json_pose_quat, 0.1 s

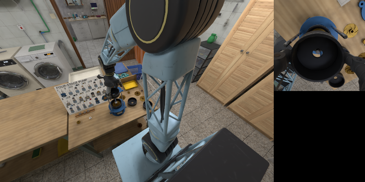R 541 68 1076, 3 4 -100, 70 -72 -1, 93, tips 0 -63 176, 30 95 176, 0 54 178, -30 95 177. Base. Camera 8 163 1632, 58 -35 -73, -51 -86 0
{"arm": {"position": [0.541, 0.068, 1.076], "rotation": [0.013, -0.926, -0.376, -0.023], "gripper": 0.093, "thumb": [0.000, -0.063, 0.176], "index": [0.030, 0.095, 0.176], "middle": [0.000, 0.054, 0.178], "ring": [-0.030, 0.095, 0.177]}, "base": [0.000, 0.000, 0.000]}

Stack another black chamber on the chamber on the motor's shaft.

{"arm": {"position": [0.542, 0.068, 1.055], "rotation": [0.013, -0.926, -0.376, -0.025], "gripper": 0.078, "thumb": [0.000, -0.052, 0.176], "middle": [0.000, 0.037, 0.177], "ring": [-0.030, 0.094, 0.177]}}
